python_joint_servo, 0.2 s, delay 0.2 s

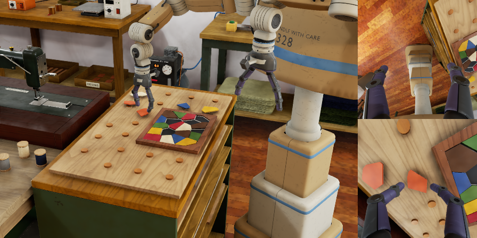R joints 68 78 -97 82 -60 0 7, 278 -578 53, 0 0 -100, 6 100 0, 56, tips 0 -37 146, 0 36 147. L joints 115 -6 -96 85 -84 25 -89, 346 18 304, 0 0 -100, 0 -100 0, 126, tips 0 75 146, 0 -74 147. Torso joints 632. Base. Camera 1379 710 853, -64 -63 -45, -71 71 1
right.servo_j([1.187, 1.361, -1.701, 1.422, -1.054, -0.005, 0.126])
right.gripper.move(0.056)
right.move_thumb(0.000, -0.037, 0.146)
right.move_index(0.000, 0.036, 0.147)
left.servo_j([2.003, -0.113, -1.669, 1.477, -1.464, 0.438, -1.548])
left.gripper.move(0.126)
left.move_thumb(0.000, 0.075, 0.146)
left.move_index(0.000, -0.074, 0.147)
torso.move(0.632)
base.move(0.000, 0.000, 0.000)

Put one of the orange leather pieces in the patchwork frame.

right.servo_j([1.133, 1.321, -1.716, 1.367, -0.985, 0.007, 0.116])
right.gripper.move(0.057)
